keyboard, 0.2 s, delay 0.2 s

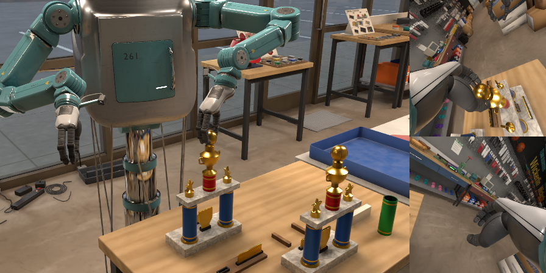R -326 459 1023, 11 94 -32, 4 -33 -94, 34, tips 15 22 124, 21 71 125, 4 72 125. L 19 442 1142, 0 100 0, 47 0 88, 46, tips 16 -16 125, 21 -78 125, 4 -77 125. Base. Camera 781, 0 36 93, 100 -1 0

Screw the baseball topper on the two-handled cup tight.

L> a1 e2 x12 thumb -1 2 0 index 0 4 0 middle 0 4 0
